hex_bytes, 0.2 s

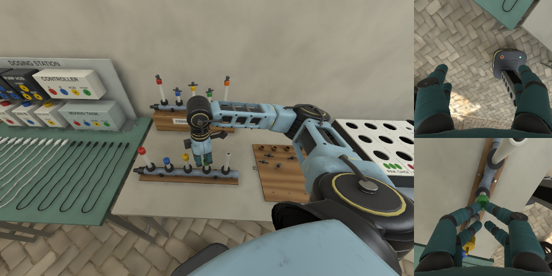R -20 446 305, 1 100 1, 31 0 -95, 4, tips 19 -10 131, 19 10 131, -19 10 131, -19 -10 131. L -462 321 -23, 0 100 0, 87 0 49, 112, tips 19 66 131, 19 -66 131, -19 -66 131, -19 66 131. Base. Head -29 47. Camera 1389, 0 73 68, 100 0 0

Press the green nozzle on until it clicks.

807803831800800800F6E80080D7FF800800800800800800800800800800800800800800800000800800800800800800800800800800800800800800800800800
